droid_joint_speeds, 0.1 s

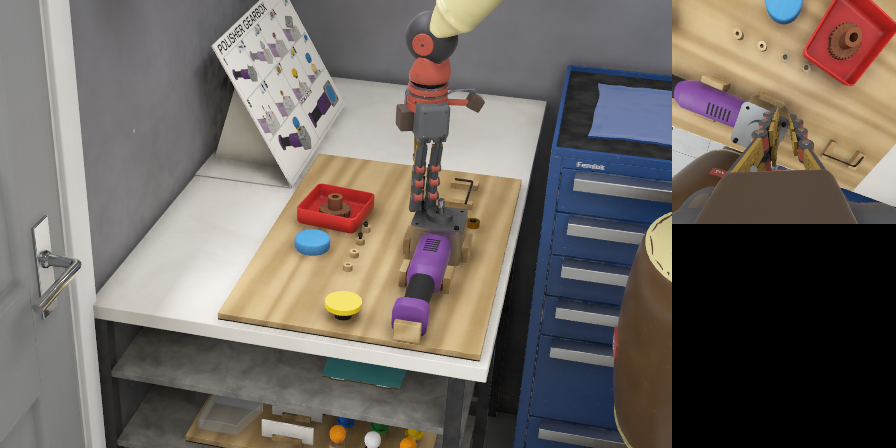R joints 13 10 33 97 0 40 -37, 541 -119 96, 0 0 -100, 41 -91 0, 15. Torso joints 258. Base. Camera 385 1549 943, 15 -87 -48, -98 -19 2

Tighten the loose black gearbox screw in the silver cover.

[-0.01, 0.00, 0.00, 0.00, 0.01, 0.01, -1.05, 0.89, 0.000, 0.000, 0.000, 0.00]
